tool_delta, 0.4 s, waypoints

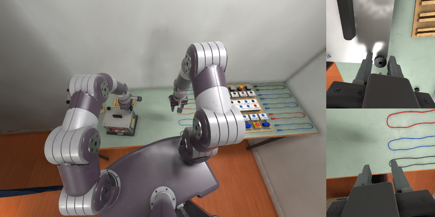R 86 684 389, -1 100 -1, 99 1 15, 44. L -225 741 414, 0 100 1, 20 -1 98, 34. Base. Camera 889, 0 87 49, 100 0 0

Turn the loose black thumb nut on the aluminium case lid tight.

R500500500500500501500 L499500500500500388500 B500500500
